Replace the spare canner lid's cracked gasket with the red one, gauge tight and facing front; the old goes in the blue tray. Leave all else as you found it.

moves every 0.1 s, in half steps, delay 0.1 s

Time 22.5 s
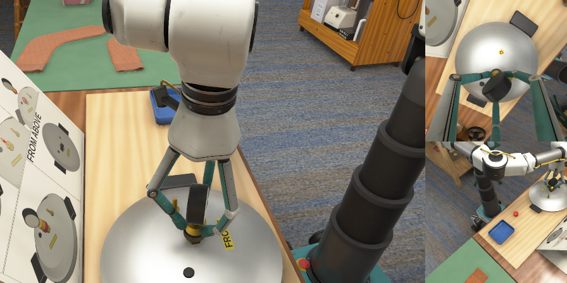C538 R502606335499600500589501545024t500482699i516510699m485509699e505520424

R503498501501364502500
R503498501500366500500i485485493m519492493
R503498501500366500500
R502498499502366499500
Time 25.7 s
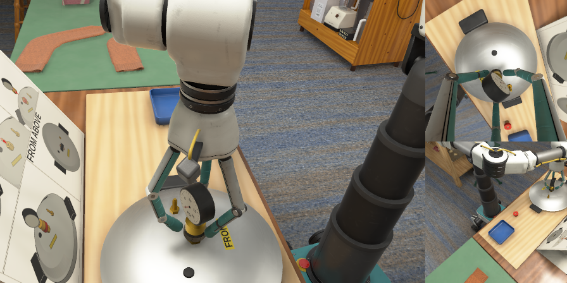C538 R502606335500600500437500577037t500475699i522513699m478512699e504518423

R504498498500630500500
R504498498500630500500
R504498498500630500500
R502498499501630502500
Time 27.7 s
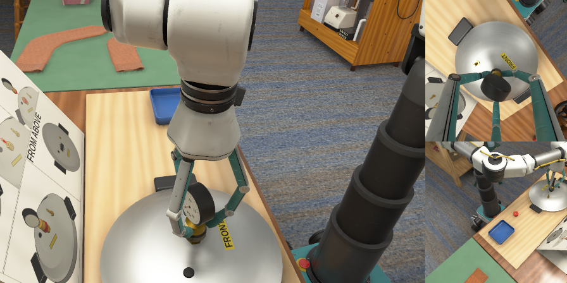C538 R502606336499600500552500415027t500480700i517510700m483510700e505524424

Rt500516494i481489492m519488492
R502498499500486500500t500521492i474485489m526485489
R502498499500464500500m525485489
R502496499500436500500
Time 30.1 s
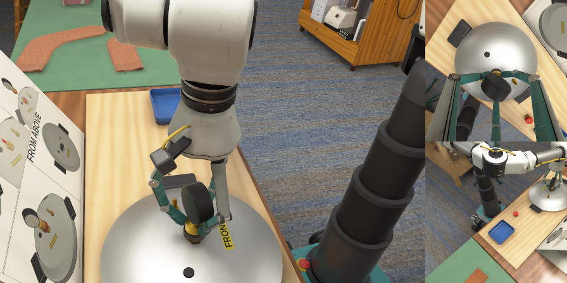C538 R502605336499600500444500583023t500482698i516509699m486509699e504517423

R501494497500462500500
R502494499501468502500
R502490499501472502500m524488490
R502488499500480500500
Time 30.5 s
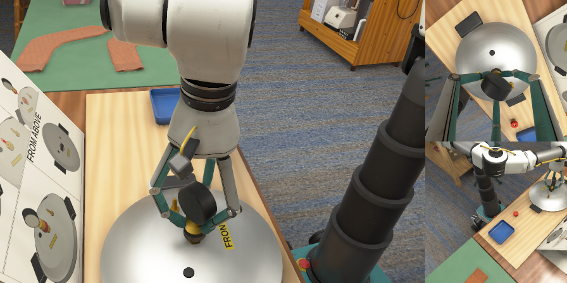C538 R502605336499600500427500569023t500482699i517509699m486509698e504517423

R503484496500486500500
R503480496500492500500
R504474498
R504474500500498500500t500513496i482488493m513491495
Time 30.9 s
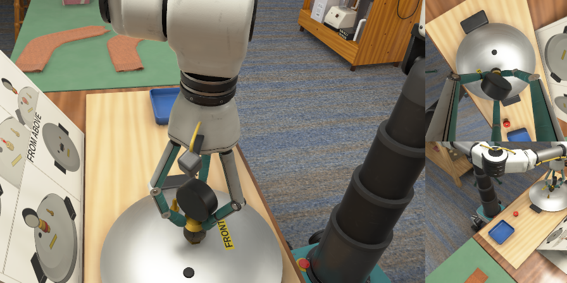C538 R502602335500600500422500562023t500482699i518508699m488510698e504515423

R504474500i480490493m510490496
R502478499t500515495i476488490m512488494
R502484499t500517494i474485489m517487492
Rt500519494i473483488m520486491
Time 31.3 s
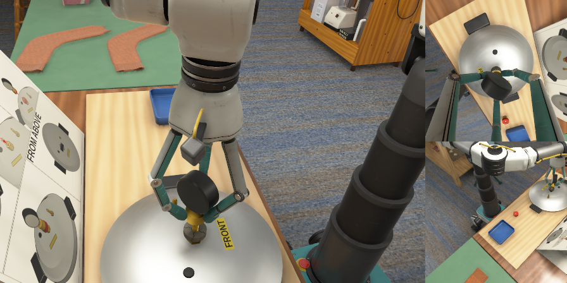C538 R502598335500600500421500562023t500481698i517509699m487509698e504513424

Rm521487491
hold
hold
R497496511
R488496525500502500500
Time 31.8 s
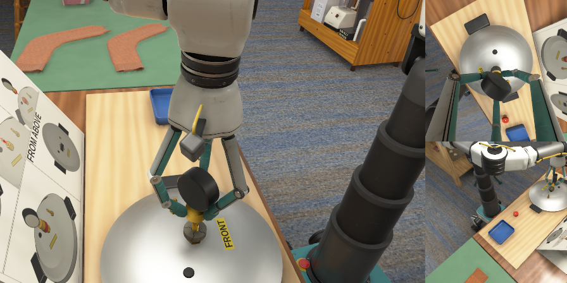C538 R502598336500600500421500562023t500482698i517509699m487509698e503513424

R477496549500504500500
R467496568500506500500
R455496591500506500500
R448498604500506500500m520486491
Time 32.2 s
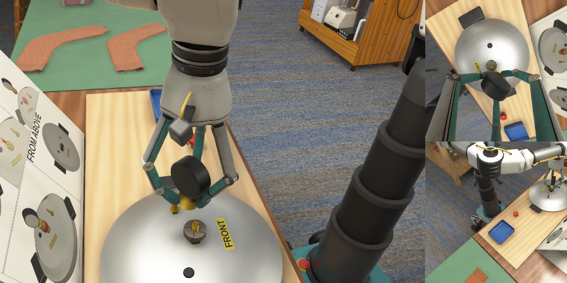C538 R498598344500600500423500564023t500482698i517509699m487509698e500513435

R444498613502508499500
R443498616502508499500
R443498616502508499500
R442500614500508500500
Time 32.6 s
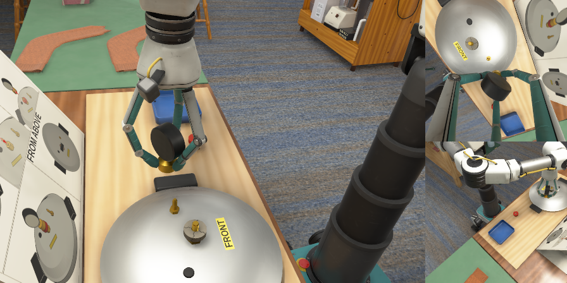C538 R487598364500600500426500567023t500481698i517509699m487508698e498512454

R444504613500508500500
R445512611503506501500
R452534595503504501500
R462558576503504501500
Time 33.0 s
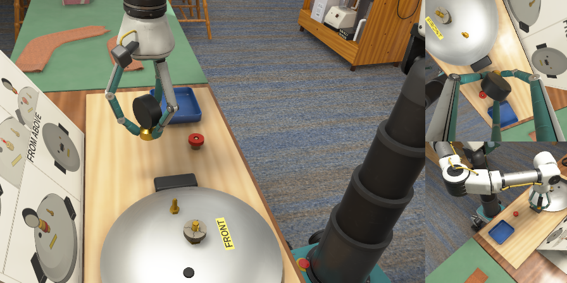C538 R477599384500600500429500570023t500481698i517509699m487508698e499512470

R477580549
R487588526
R496584509
R501572502
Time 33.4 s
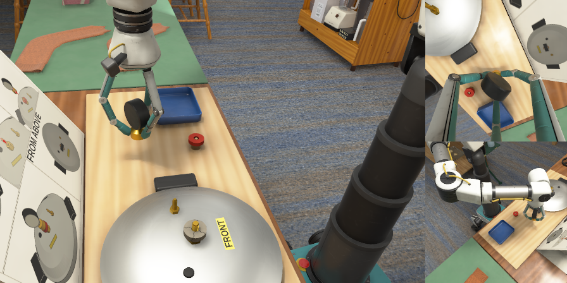C538 R472613392500600501430499571023t500481698i517509699m487508698e501519473

R504554500
R504538500t501519493m520485491
R504522498498500501500
R504514498
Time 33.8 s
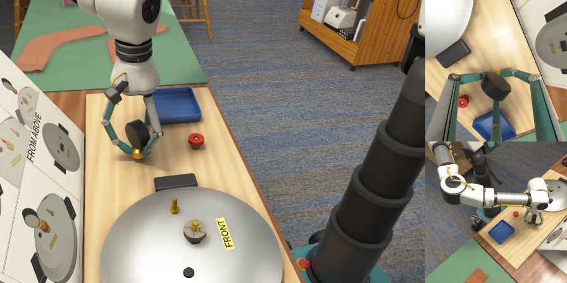C538 R472623393500600501430499571023t500481698i517509699m487508698e501523472

R502506499
hold
hold
hold
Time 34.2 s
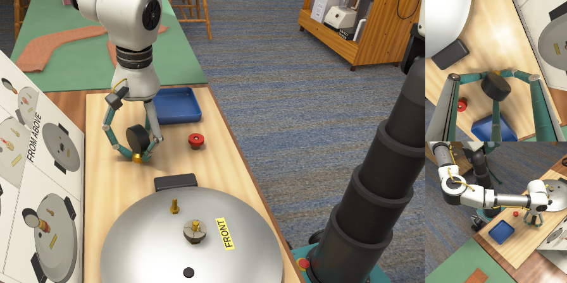C538 R472625393500600500430500571023t500481698i517509699m486508698e502524472

Rt501515496i480487492m515490494
Rt500505499i493496498m505496499
Rt500499500i501500500m499500500
Rt500499500i501500500m499501500
Rt500499500i502500500
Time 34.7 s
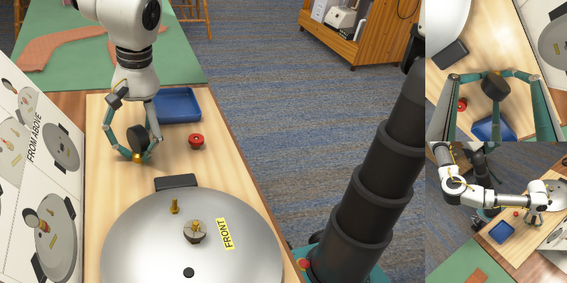C538 R472625393500600500430500571026t500479699i518510699m485508699e502524472

Rt500498500i502501500m499501500
Rt500494500i505503500m494504500
Rt500492500i506504500m491505500
Rt500495500
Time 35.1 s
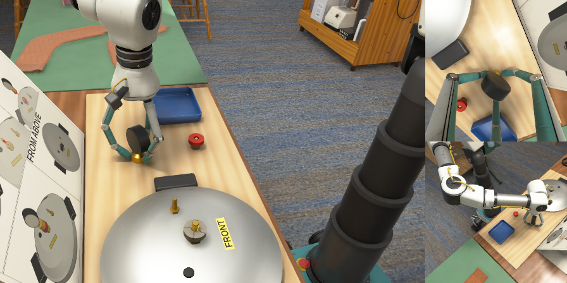C538 R472625393500600500430500571036t500474699i522512699m481511699e502524472

Rm496502500
Rt500498500i503502500m497502500
R504490498t500492500i507505500m493504500
R504484498t500487500i511507500m488507500
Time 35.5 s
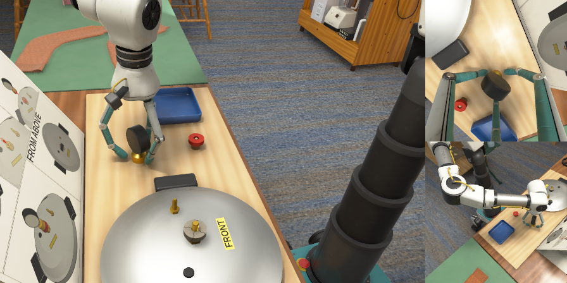C538 R472625393500600500430500571048t500470699i527515699m474515699e502524472

R504476498t500487500i511507500m488507500
R503470501i507504500
R503456501m497502500
R502442499e496470509
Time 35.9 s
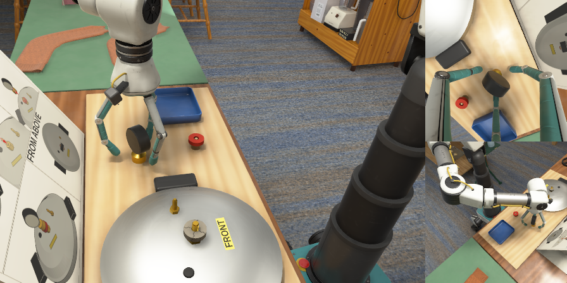C538 R472621393500600500430500571077t500455699i538522699m461522699e501522473

R504430498e496460514
R504426498e496464509
R504432498e498468513
R504444498
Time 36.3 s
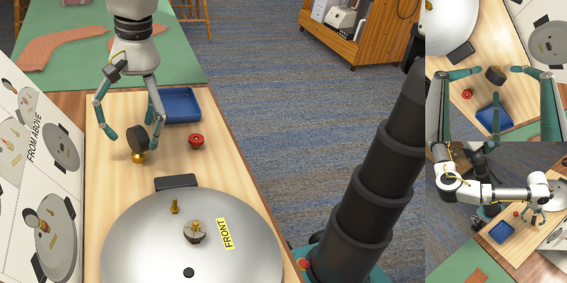C538 R472609392499600500430500571077t500455699i539523699m461523699e500515474

R504454498
R507458492t500503500i498498500m502499500
R515458473t500508500i493496500m507496500
R528460451t500512500i490494500m510494500
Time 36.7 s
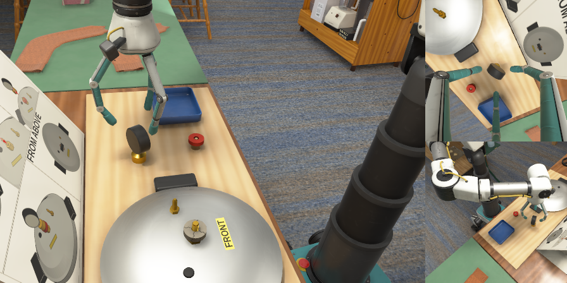C538 R472601392500600500430500571074t500457699i538522699m462522699e500512474

R543472421t500502500i496498500m504498500
R555484401t500509499i488493498m512493498
R563498387500498500500t500503500i497499500m503498500
R563502383t500507500i492496499m507496499
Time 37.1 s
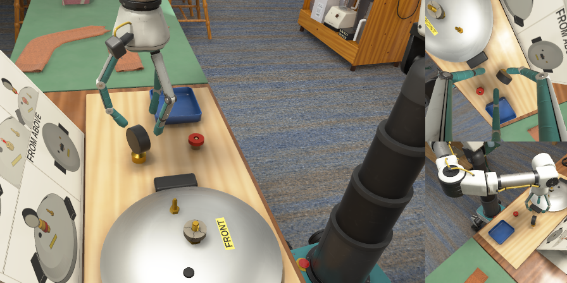C538 R479597379500600500430500571048t500468699i526515699m474515698e498511462

R565504382t500498501i503502501m497502501
R565504382t500498501
R566504384
R564504385
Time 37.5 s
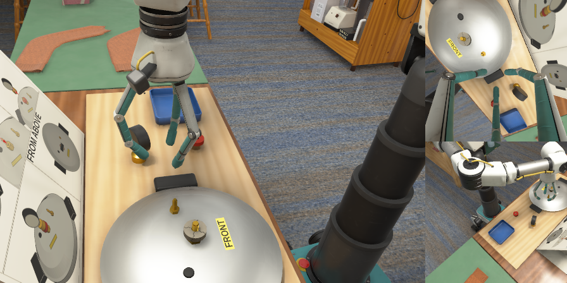C538 R490598358500600501429500571051t500468700i527516699m473516699e499513443

R560504394
R552506405
R540508428498498501500
R529508450
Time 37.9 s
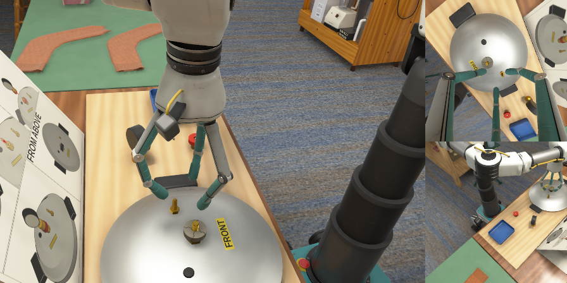C538 R500600340500600501429499571052t500467700i527516700m472516699e503515427

R518506474
hold
hold
R502498499
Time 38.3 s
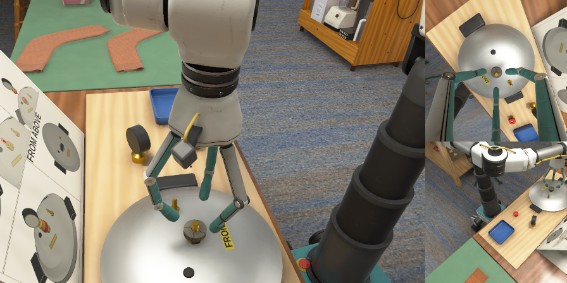C538 R503601336500600500428500570052t500467700i527516700m472516699e504515424

hold
R502500499
R502510499
R501524497t500503500i498498500m502499500
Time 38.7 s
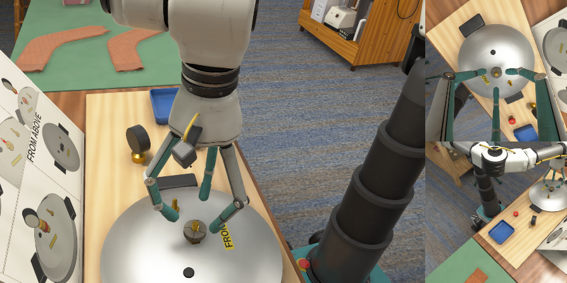C538 R502601336500600500429500570052t500467700i527516700m472516699e504516424

R501536497t500503499i497498499m503498499
R501540497t500509498i490494498m510494498
R502536499t500501500i499500500m500500501
R503526501t500506499i494496499m506497499
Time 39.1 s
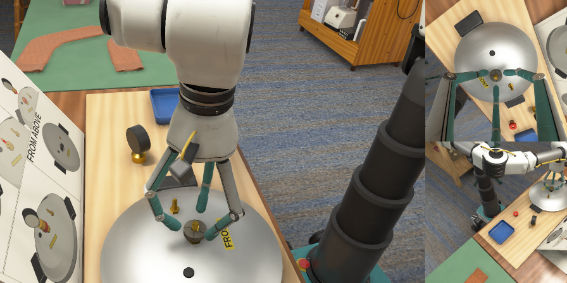C538 R502608335500600500429500570037t500474699i521512698m478513698e505519423

R504514500t500498501i504502501m497502501
Rt500498501
R504500498
Rt500503500i498499500m502499500
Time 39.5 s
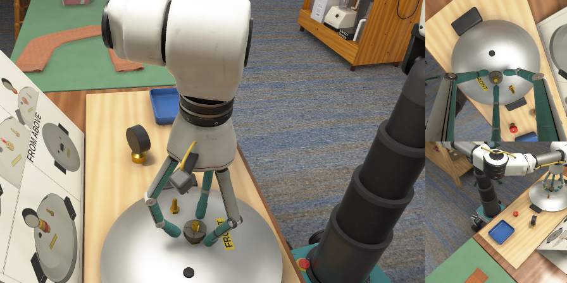C538 R502610336500600500429500570043t500472700i524514699m476514699e505520423

Rt500505500i496498500m504498500
Rt500505500m504498500
Rt500505500i496498500m504498500
Rt500505500i496498500m504497500
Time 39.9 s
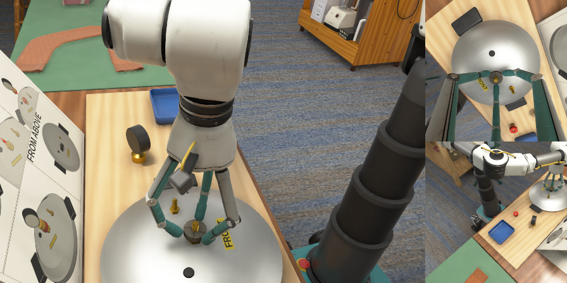C538 R502610336500600500429500570033t500478700i520512699m480512699e505520423

Rt500505500
Rt500502500i499500500m501499500
Rt500507497i492495497m509494497
Rt500514495i484490494m517490494
Rt500518493i480488492m522487491
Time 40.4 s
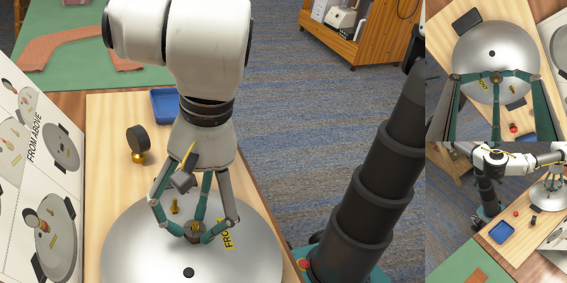C538 R502610335500600500428500570029t500480699i518511699m481512700e505520423

Rt500517495
Rt500516495m520486492
hold
hold
hold
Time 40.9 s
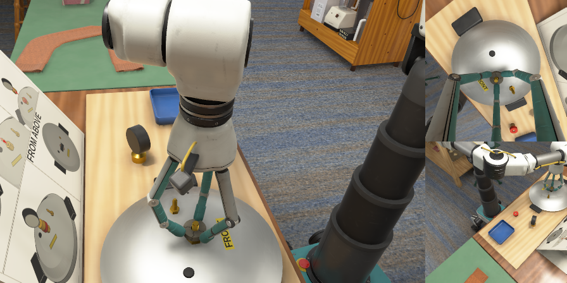C538 R502610336500600500428500570027t500481699i517510698m482512699e505520423

R501498502
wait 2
R503488501
R503476501
R502464499
R501458502
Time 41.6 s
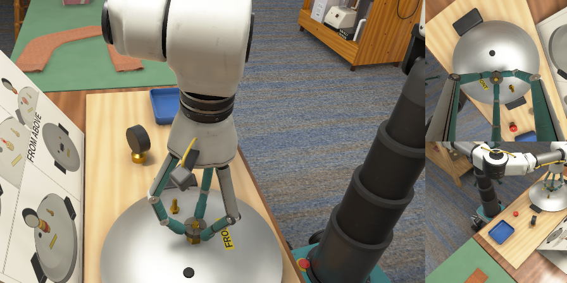C538 R502607336500600500428500570027t500481699i517510698m482512699e504519424

R501454511
R498452526502500499500i481490493m520486492
R496460555
R491472583
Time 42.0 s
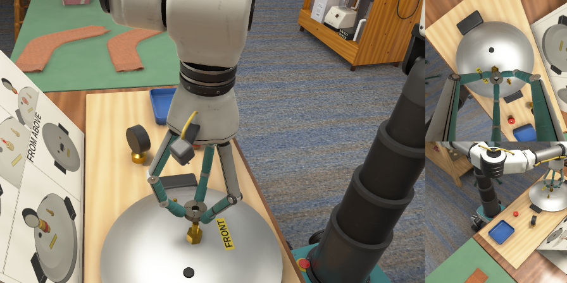C538 R502600340500600500428500570027t500481699i517510698m482512699e502515428

R489486609
R488494623
R489498629
R487498630
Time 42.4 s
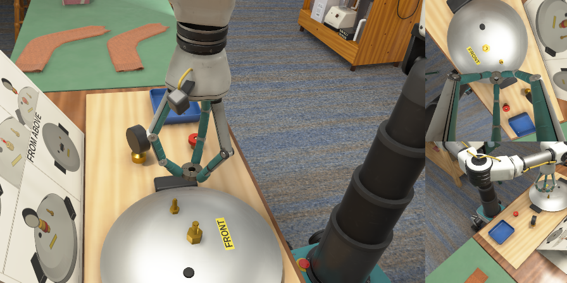C538 R499598360500600500429500570027t500481699i517510698m482512699e498513448

R487498630
R487498630
R487498630e516488628
R487498630m520485491e523486624
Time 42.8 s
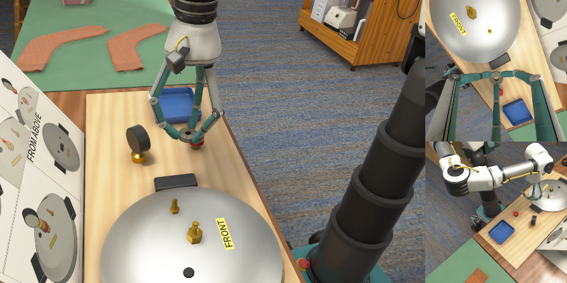C538 R496598383500600500428500570027t500481699i517510698m482512699e499512471

R486498629e530484625
R487498630
R487498630
R487498630
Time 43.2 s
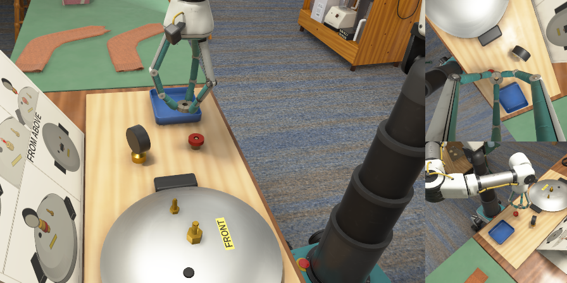C538 R493598406500600500428500570027t500481699i517510698m482511699e505509492

R487500630
R488502628
R488512623
R488526611
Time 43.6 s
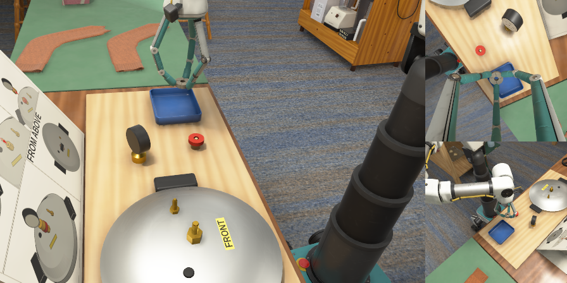C538 R490599429500600500428500570027t500481699i517510698m482511699e516508511

R492548584
R496562555
R498562526
R501550511e505512504
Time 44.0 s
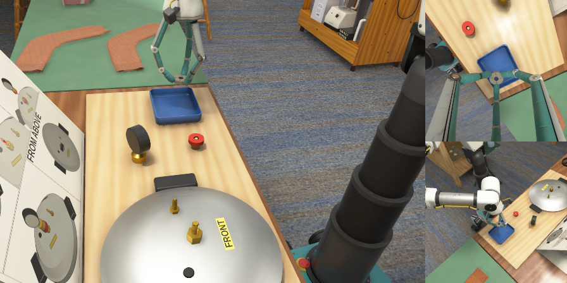C538 R489609441500600500428500570027t500481699i517510698m482511699e522511519

R503528501e500504500
R504510498501502502500
hold
hold
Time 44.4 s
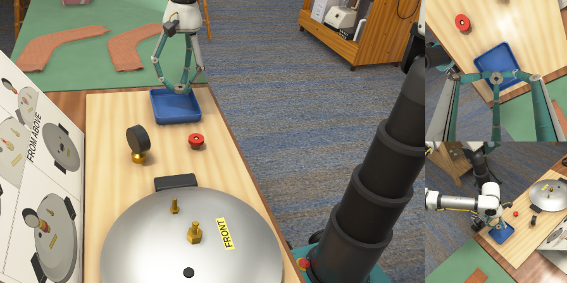C538 R489613441500600501429499570027t500481699i517510698m482511699e521511518

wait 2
R502498499
R502504499
R501516497
R503530496498500501500
